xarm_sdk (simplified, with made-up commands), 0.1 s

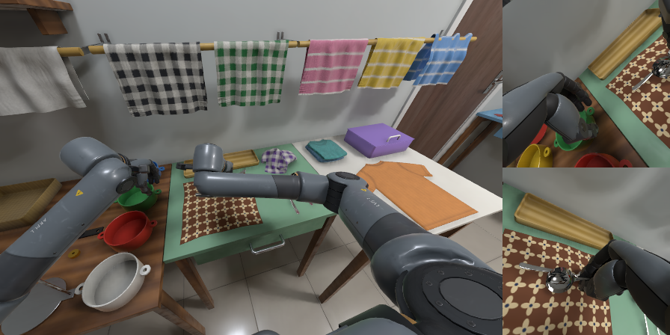R 599 -52 858, -1 2 -100, 89 -46 -2, 0, tips 17 42 123, 24 52 124, 6 49 124, -14 42 57. L 601 173 915, 1 0 -100, -98 18 -1, 34, tips 16 -22 123, 26 -72 125, 6 -72 125, -13 -40 67. Base. Head -17 40. Camera 131 -25 1321, 73 -23 -64, -30 -95 0
right.set_servo_cartesian([599.1, -51.8, 858.0, -178.9, -1.0, 62.8])
right.set_gripper_position(0)
right.move_thumb(17.1, 41.7, 122.6)
right.move_index(24.0, 52.2, 124.0)
right.move_middle(5.6, 48.8, 123.7)
right.move_ring(-13.5, 42.4, 56.8)
left.set_servo_cartesian([601.1, 172.7, 914.8, -179.5, 0.1, -100.2])
left.set_gripper_position(301)
left.move_thumb(16.5, -21.6, 123.4)
left.move_index(25.8, -72.1, 124.6)
left.move_middle(5.6, -72.1, 125.0)
left.move_ring(-13.1, -40.3, 66.9)
base.move(0.0, 0.0, 0.0)
head.move(-17.3, 40.0)

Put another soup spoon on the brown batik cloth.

right.set_servo_cartesian([606.6, -22.4, 847.5, -179.1, -0.9, 65.5])
right.move_thumb(18.1, 48.7, 120.1)
right.move_index(24.0, 48.7, 122.5)
right.move_middle(5.6, 45.3, 122.1)
right.move_ring(-13.3, 41.7, 57.5)
left.set_servo_cartesian([601.2, 172.7, 914.7, -179.5, 0.1, -100.3])
left.set_gripper_position(300)
left.move_thumb(16.5, -21.3, 123.5)
left.move_index(25.7, -72.2, 124.6)
left.move_middle(5.6, -72.2, 124.9)
left.move_ring(-13.1, -40.3, 67.0)
